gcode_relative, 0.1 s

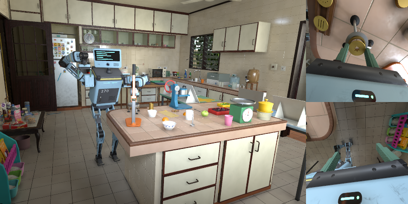R 355 -350 393, 0 0 -100, 0 -100 0, 110. L 564 128 108, 0 0 -100, 100 3 0, 48. Base. Camera 2518 -889 603, -82 53 -21, 54 84 3

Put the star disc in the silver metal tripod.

T2 G91 G1 X0.0 Y-0.1 Z-2.2 A0.2 B0.1 C0.0 S42.1
